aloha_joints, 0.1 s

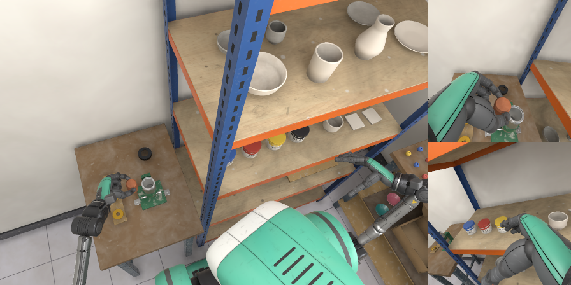R joints -3 29 85 125 -67 115 -149, 209 -406 1137, 18 80 -56, 98 -14 12, 96, tips 15 -12 123, 21 106 124, 4 106 125, -13 107 122, -28 104 102. L joints -12 62 24 129 80 -53 50, 452 246 1031, 13 -72 -68, -98 -18 0, 18, tips 15 -25 124, 15 -70 125, 6 -45 63, -10 -43 56, -22 -42 50. Torso joints 264. Camera 29 196 2058, 41 -24 -88, -36 -93 8
[-0.203, 1.075, 0.418, 2.243, 1.396, -0.928, 0.876, 0.18, 0.015, -0.025, 0.124, 0.015, -0.070, 0.125, 0.006, -0.045, 0.063, -0.010, -0.043, 0.056, -0.022, -0.042, 0.050, -0.054, 0.513, 1.491, 2.184, -1.169, 2.006, -2.597, 1.00, 0.015, -0.012, 0.123, 0.021, 0.106, 0.124, 0.004, 0.106, 0.125, -0.013, 0.107, 0.122, -0.028, 0.104, 0.102, 0.264]

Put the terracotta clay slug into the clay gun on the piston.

[-0.187, 1.087, 0.391, 2.249, 1.379, -0.915, 0.903, 0.02, 0.015, -0.036, 0.121, 0.016, -0.058, 0.122, 0.006, -0.044, 0.062, -0.010, -0.043, 0.056, -0.022, -0.042, 0.050, -0.054, 0.513, 1.490, 2.184, -1.169, 2.006, -2.598, 1.00, 0.015, -0.012, 0.123, 0.021, 0.106, 0.124, 0.004, 0.106, 0.125, -0.013, 0.107, 0.122, -0.028, 0.104, 0.102, 0.264]
